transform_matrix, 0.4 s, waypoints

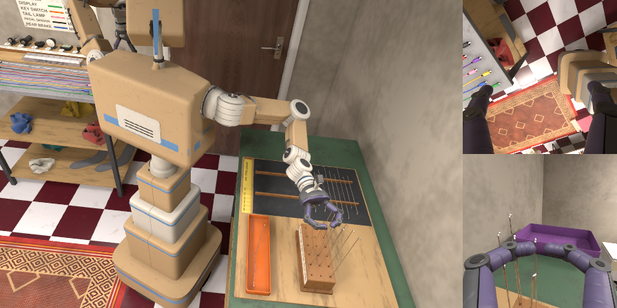R -177 -719 290, -76 -65 0, -65 76 -2, 10, tips 0 -14 130, 0 13 131. L 348 468 244, 0 0 -100, -1 -100 0, 126, tips 0 75 146, 0 -74 147. Base. Camera -798 -649 1030, 68 28 -68, 46 -88 9
right matrix: -0.013 -0.648 -0.761 -0.177 0.011 0.761 -0.649 -0.719 1.000 -0.017 -0.003 0.290; gripper: 0.010; thumb: 0.000 -0.014 0.130; index: 0.000 0.013 0.131
left matrix: 1.000 -0.006 0.000 0.348 -0.006 -1.000 0.000 0.468 0.000 0.000 -1.000 0.244; gripper: 0.126; thumb: 0.000 0.075 0.146; index: 0.000 -0.074 0.147
base: 0.000 0.000 0.000

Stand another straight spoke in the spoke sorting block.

right matrix: -0.014 -0.648 -0.761 -0.144 0.011 0.761 -0.649 -0.702 1.000 -0.017 -0.003 0.297
left matrix: 1.000 -0.006 0.001 0.348 -0.006 -1.000 0.000 0.467 0.001 0.000 -1.000 0.245
